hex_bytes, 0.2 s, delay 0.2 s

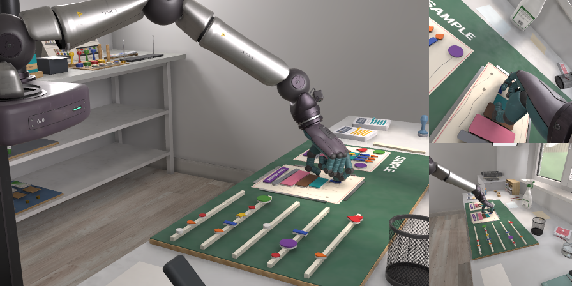R 258 448 1234, -12 99 8, 84 14 -52, 18, tips 17 24 106, 17 70 108, 7 43 71, -10 41 62, -22 39 57. Camera 1216, 0 28 96, 100 1 0

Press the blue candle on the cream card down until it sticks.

7FF7FC807800800800D07800800800800800800800800800800800800800800800
